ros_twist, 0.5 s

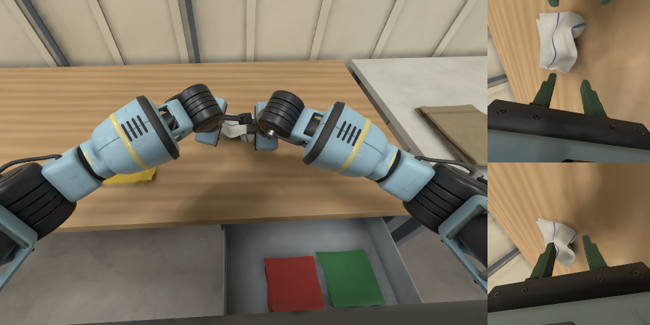R 645 -64 889, 60 13 -79, -80 3 -60, 45. L 663 46 896, 61 -8 -79, -75 29 -60, 42. Base. Head -3 50. Camera 183 -4 1324, 64 -3 -77, -5 -100 0

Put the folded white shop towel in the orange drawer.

right_twist: {linear: {x: -0.005, y: -0.004, z: -0.011}, angular: {x: -0.05, y: -0.29, z: 0.07}}
right_gripper: {position: 0.045}
left_twist: {linear: {x: 0.016, y: -0.010, z: -0.048}, angular: {x: 0.12, y: -0.36, z: -0.12}}
left_gripper: {position: 0.039}
cmd_vel: {linear: {x: 0.000, y: 0.000}, angular: {z: 0.000}}
head: {pan: 0.00, tilt: 0.00}
